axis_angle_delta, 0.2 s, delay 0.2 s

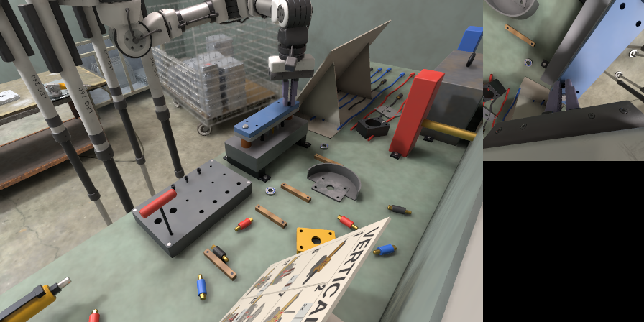R 728 74 996, 0 0 -100, -84 -54 0, 8. Base. Camera 966 -596 1343, -41 67 -62, 87 48 -5

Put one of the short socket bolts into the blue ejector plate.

position: -0.1 0.0 -0.1; rotation: 0.00 0.00 -1.00 53.7; gripper: 0.0
base: 0.0 0.0 0.0
